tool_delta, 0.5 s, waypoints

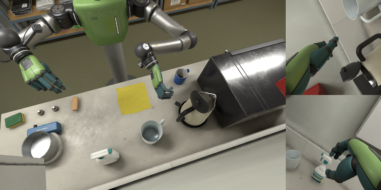R -315 521 278, 46 85 -25, 47 -47 -75, 36, tips 15 21 124, 24 72 125, 6 73 125, -10 40 66, -21 39 60. L 139 647 329, 92 31 -25, 30 -12 95, 0, tips 65 -95 80, 23 -81 105, 5 -84 111, -13 -78 105, -32 -69 91. Camera 962, 0 91 42, 100 0 0

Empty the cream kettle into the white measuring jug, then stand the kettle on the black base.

done
